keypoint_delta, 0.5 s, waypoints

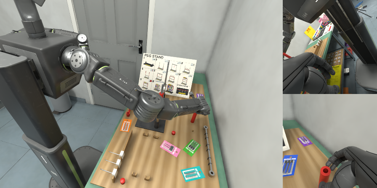R 363 585 626, -14 87 48, 96 0 27, 33, tips 13 17 104, 20 63 105, 5 63 105, -8 33 55, -18 33 50. L -386 494 951, 3 100 -8, -33 9 94, 21, tips 12 -23 105, 20 -57 106, 5 -57 105, -8 -34 55, -18 -33 50. Base. Camera 706, 2 60 80, 100 -4 0

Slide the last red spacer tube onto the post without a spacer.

R499507504506499501497499498t500504500i500496500m500496500r500500501l500500501 L500500500501499495498500504t500500500i500500500m500501500r500500500l500500500 B500500500
